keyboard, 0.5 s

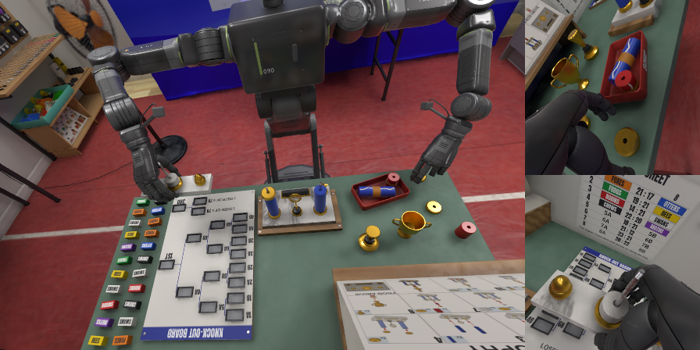R -345 526 383, 30 96 0, 0 0 -100, 50, tips 15 14 124, 21 78 125, 4 79 126, -13 79 122, -28 78 109. L 404 738 491, 0 100 0, 71 0 71, 76, tips 15 -2 124, 24 -92 126, 6 -92 125, -10 -40 66, -21 -39 59. Base. Camera 1641, -15 80 59, 98 18 0

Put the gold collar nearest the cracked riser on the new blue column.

R> x15 L> a1 f3 s1 x1
